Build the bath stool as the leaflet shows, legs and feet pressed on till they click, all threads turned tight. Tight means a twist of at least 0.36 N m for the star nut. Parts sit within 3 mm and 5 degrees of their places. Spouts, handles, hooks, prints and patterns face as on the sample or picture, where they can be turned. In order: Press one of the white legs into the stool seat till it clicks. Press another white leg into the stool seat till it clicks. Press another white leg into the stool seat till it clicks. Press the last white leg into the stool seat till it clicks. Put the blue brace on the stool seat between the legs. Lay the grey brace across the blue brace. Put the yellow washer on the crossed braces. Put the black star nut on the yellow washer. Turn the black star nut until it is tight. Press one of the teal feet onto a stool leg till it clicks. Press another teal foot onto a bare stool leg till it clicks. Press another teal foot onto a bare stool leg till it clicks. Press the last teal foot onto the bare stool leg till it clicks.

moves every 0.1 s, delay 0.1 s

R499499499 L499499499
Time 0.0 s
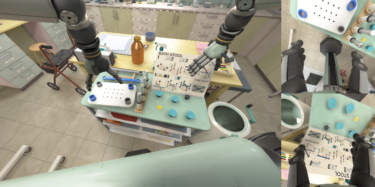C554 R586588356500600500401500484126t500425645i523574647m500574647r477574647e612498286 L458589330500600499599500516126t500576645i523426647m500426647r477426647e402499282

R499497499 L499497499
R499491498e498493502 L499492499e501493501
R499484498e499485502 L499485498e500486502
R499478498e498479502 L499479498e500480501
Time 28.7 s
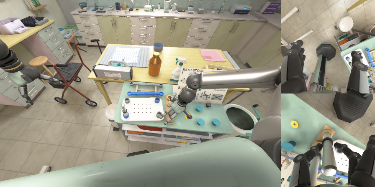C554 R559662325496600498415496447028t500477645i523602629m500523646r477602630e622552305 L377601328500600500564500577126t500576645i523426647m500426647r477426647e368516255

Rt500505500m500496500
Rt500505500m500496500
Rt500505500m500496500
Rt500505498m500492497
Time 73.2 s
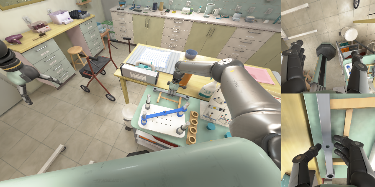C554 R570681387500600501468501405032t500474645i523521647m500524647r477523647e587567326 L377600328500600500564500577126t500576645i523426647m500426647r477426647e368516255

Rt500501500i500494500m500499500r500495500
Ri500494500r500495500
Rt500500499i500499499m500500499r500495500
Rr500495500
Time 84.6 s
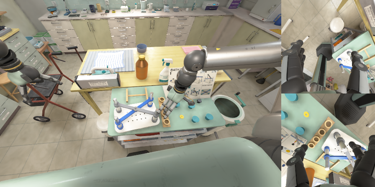C554 R551633327497600498434497425110t500435646i523603629m500562647r477602630e618536307 L377601328500600500564500577126t500576645i523426647m500426647r477426647e368516255

R538520504501493499500t500507500m500489500
R539526504501493499500t500506500m500489500
R540531504501493499500t500506499m500489500e518515481
R538534505502493499500t500507499m500489496e516516482
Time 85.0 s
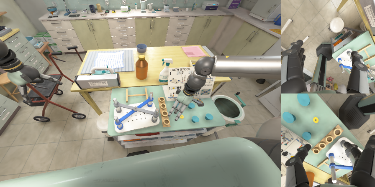C554 R565642329499600499440498420091t500442646i523603629m500551647r477602630e625542300 L377601328500600500564500577126t500576645i523426647m500426647r477426647e368516255

R538537505502494499500t500507499m500488492e514521483
R533537503501495499500t500508500m500489488e511523487
R529539503501495499500t500509498m500490487e506521492 Le501500503
R520539502501496500500t500509495m500496493
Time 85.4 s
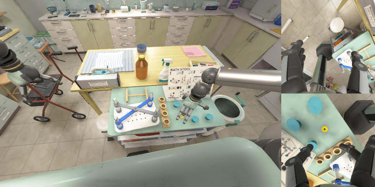C554 R582661332500600500449500414065t500451645i523603629m500534635r477602630e632552292 L377601328500600500564500577126t500576645i523426647m500426647r477426647e368516256

R511537501501498500500t500509492m500496495
R504535500t500509489m500497498
R501532499t500510488e493518508
R500520499t500509492e495514505
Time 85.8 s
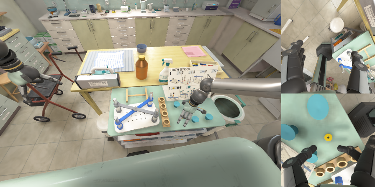C554 R585677332500600500451500413049t500464634i523603629m500530630r477602630e630559294 L377601328500600500564500577126t500576645i523426647m500426647r477426647e368516255

R500508498t500507501i500498501m500490497r500499500
Rt500496503i500499500m500499500r500501499
Rt500498499i500501499
Rt500501496
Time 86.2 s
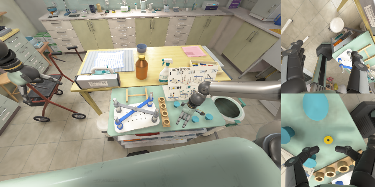C554 R585679332500600501450501413042t500466632i523601630m500527630r477600632e629560295 L377601328500600500564500577126t500576645i523426647m500426647r477426647e368516256

Rt500503498i500500501m500495498r500502498
R500499500t500498501i500500501m500501501r500502498
R500498500t500501499
Rm500504501r500504497
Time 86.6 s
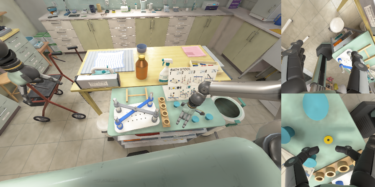C554 R585679332500600501450501413042t500467630i523602630m500527630r477600632e629560294 L377601328500600500564500577126t500576645i523426647m500426647r477426647e368516255

hold
Rr500502498
hold
R500501499
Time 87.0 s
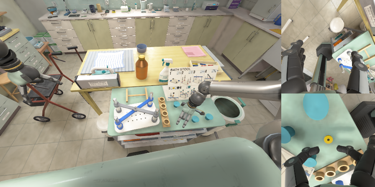C554 R585679332500600501450501413042t500469629i523602629m500529630r477603629e629560294 L377601328500600500564500577126t500576645i523426647m500426647r477426647e368516256

R500506498
R499512498500499500500
R499517498
R499519499
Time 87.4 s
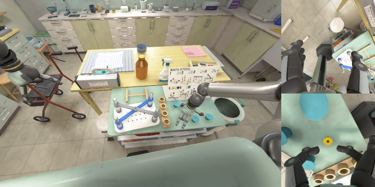C554 R584684332500600501451500413042t500469629i523602629m500529630r477603629e628562296 L377601328500600500564500577126t500576645i523426647m500426647r477426647e368516256

R501518499
R500515499500500500500
R500510499
R500506498
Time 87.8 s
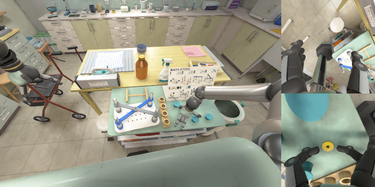C554 R585691332500600500451500413042t500469629i523602629m500529630r477603629e626565298 L377601328500600500564500577126t500576645i523426647m500426647r477426647e368516255

R500502499
hold
Rt500503500m500498500
Rt500506500m500495500
hold
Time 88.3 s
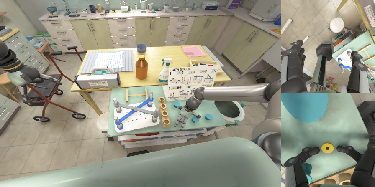C554 R585691332500600500451500413041t500470629i523602629m500528630r477603629e625566299 L377601328500600500564500577126t500576645i523426647m500426647r477426647e368516255

R500500499m500496500
Rt500503500m500496500
Rm500496500
Rt500502500m500496500
Rt500503500m500496500
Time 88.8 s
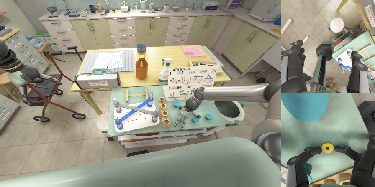C554 R585691332500600501451501413029t500475629i523602629m500522630r477603629e625566299 L377601328500600500564500577126t500576645i523426647m500426647r477426647e368516255

Rt500504500m500496500
Rt500500499m500499500
Rt500501499i500496503m500496498r500496504
Rt500501499i500494505r500494505
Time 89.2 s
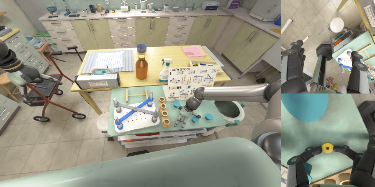C554 R585691332500600501451500413027t500476629i523602629m500520630r477603629e626566298 L377601328500600500564500577126t500576645i523426647m500426647r477426647e368516256

R501499500t500503499i500494505m500495498r500494505
R501495500i500494505r500494505
R500492500t500504499i500494505r500494505
R500490499i500493505m500496499r500494505
